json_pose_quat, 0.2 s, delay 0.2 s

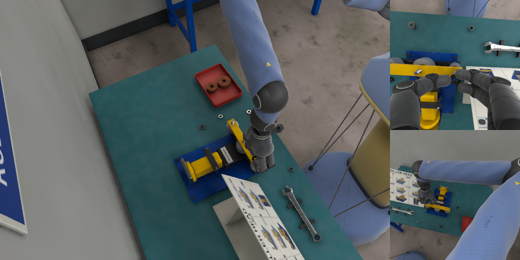R 617 -64 135, 0 0 -100, -6 100 0, 10, tips 0 -20 159, 15 9 160, -15 17 161. Base. Camera 909 352 1182, -11 -50 -86, -93 35 -8
{"arm": {"position": [0.617, -0.064, 0.135], "rotation": [0.000, 0.033, -0.999, -0.002], "gripper": 0.010, "thumb": [0.000, -0.020, 0.159], "index": [0.015, 0.009, 0.160], "middle": [-0.015, 0.017, 0.161]}, "base": [0.000, 0.000, 0.000]}

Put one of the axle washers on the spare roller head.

{"arm": {"position": [0.613, -0.065, 0.123], "gripper": 0.000, "thumb": [0.000, -0.015, 0.157], "index": [0.015, 0.008, 0.160], "middle": [-0.015, 0.011, 0.158]}}
